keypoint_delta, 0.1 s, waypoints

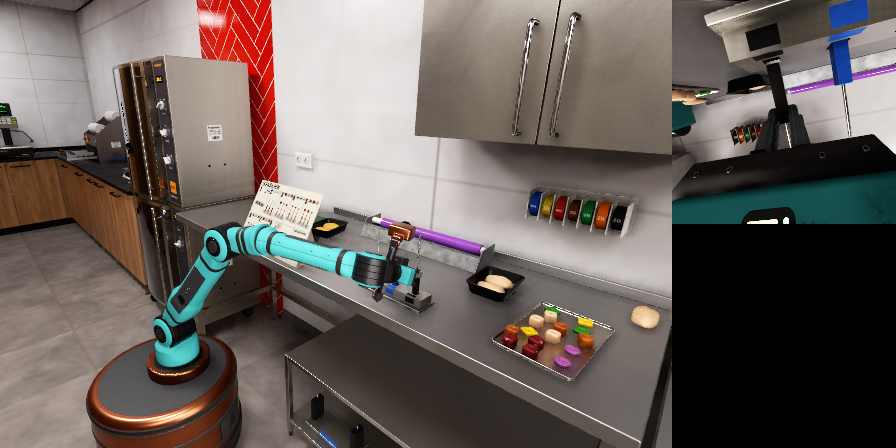R 249 491 1041, 69 34 64, -68 0 74, 15. Base. Camera 602, 0 31 95, 100 -1 0

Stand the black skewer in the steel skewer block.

R501527501489501510509501489 B500499500
